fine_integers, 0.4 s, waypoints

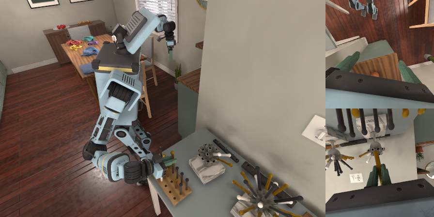R 257 -546 1041, 86 40 -32, -45 89 -9, 10. L 340 291 1216, 0 0 -100, 0 100 0, 110. Base. Camera 215 -1002 1742, 2 77 -64, 100 -7 -6
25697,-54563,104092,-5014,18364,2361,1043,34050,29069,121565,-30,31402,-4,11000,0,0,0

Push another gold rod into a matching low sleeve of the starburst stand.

31246,-52874,111642,-4369,18333,-607,39,34046,29073,121628,-32,31391,-9,11000,-14,15,0
